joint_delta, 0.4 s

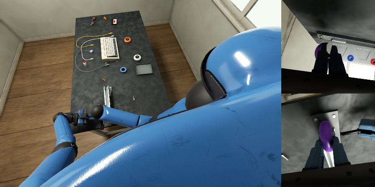R joints -45 5 91 -14 -91 64, 410 41 92, 24 -9 -97, 34 94 0, 23. L joints 12 21 43 48 -101 -129, 438 124 55, -30 -81 -50, 94 -35 0, 10. Torso joints 800. Base. Camera 83 -33 905, 37 -23 -90, -52 -85 0

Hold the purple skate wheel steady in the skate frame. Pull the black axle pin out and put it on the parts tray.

R499499525500478495477 L504455611509491572490 B500500500
